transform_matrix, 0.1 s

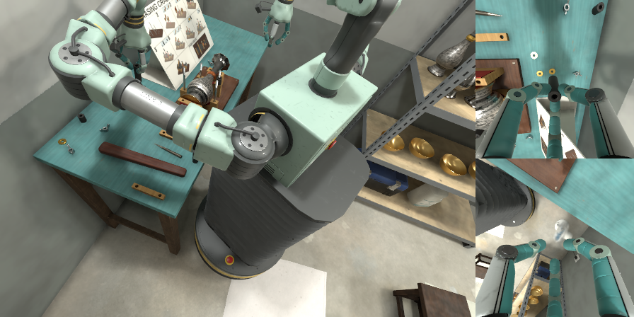R 383 -339 1030, 0 0 -100, 42 -91 0, 33, tips 0 -25 146, 22 12 146, -22 12 146. L 565 164 988, 9 7 -99, 57 81 11, 14, tips 0 15 145, 13 -8 146, -14 -7 146. Base. Camera -83 478 1522, 27 -50 -83, -71 -68 18
right matrix: 0.906 0.422 -0.002 0.383 0.422 -0.906 0.000 -0.339 -0.002 0.000 -1.000 1.030; gripper: 0.033; thumb: 0.000 -0.025 0.146; index: 0.022 0.012 0.146; middle: -0.022 0.012 0.146
left matrix: -0.814 0.574 0.088 0.565 0.580 0.812 0.069 0.164 -0.032 0.107 -0.994 0.988; gripper: 0.014; thumb: 0.000 0.015 0.145; index: 0.013 -0.008 0.146; middle: -0.014 -0.007 0.146
base: 0.000 0.000 0.000

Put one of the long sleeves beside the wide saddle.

right matrix: 0.906 0.422 -0.001 0.383 0.422 -0.906 -0.001 -0.339 -0.001 0.001 -1.000 1.030; gripper: 0.034; thumb: 0.000 -0.025 0.147; index: 0.022 0.012 0.147
left matrix: -0.708 0.701 0.085 0.536 0.706 0.706 0.052 0.115 -0.023 0.097 -0.995 1.017; gripper: 0.000; thumb: 0.000 0.001 0.138; index: -0.005 0.001 0.135; middle: 0.005 0.003 0.134
